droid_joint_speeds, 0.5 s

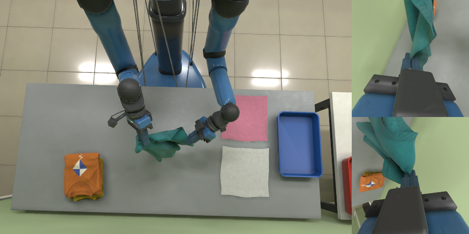R joints -22 18 137 -5 -110 -115, 524 -53 452, 68 19 -71, 48 62 63, 4. L joints 9 -3 119 49 -85 -89, 504 115 293, 48 -69 -55, -85 -21 -49, 6. Torso joints 787. Base. Camera 600 58 1452, -17 0 -99, -3 100 1

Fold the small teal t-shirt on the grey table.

[0.23, 0.02, -0.03, 0.17, -0.03, 0.43, 1.00, -0.18, 0.21, 0.28, -0.51, -0.24, 0.30, 0.96, 0.000, 0.000, 0.000, 0.000]
